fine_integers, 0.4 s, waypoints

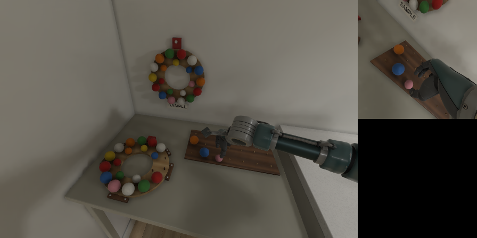R 562 -247 75, 0 0 -100, 98 -18 0, 41, tips 15 19 125, 24 75 126, 6 75 126, -10 41 66, -21 39 60. Base. Head -7 36. Camera 140 -16 558, 81 -10 -58, -13 -99 0
56179,-24690,7493,24130,20114,84,4102,1529,1865,12455,2363,7464,12579,619,7469,12553,-1006,4058,6603,-2112,3911,5957,0,0,0,-1297,6198

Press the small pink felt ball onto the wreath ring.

56203,-24791,3085,24136,20116,74,4169,1526,2020,12454,2363,7254,12577,621,7315,12555,-1008,4055,6605,-2081,3916,5970,-7,5,0,-1294,6199
